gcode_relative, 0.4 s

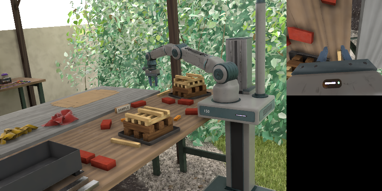R -149 -685 121, -1 0 -100, 0 -100 0, 44. Base. Camera 1604 682 585, -74 -63 -24, -63 77 -9

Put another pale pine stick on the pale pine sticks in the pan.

M100 (base) -113.4 -0.4 0.4
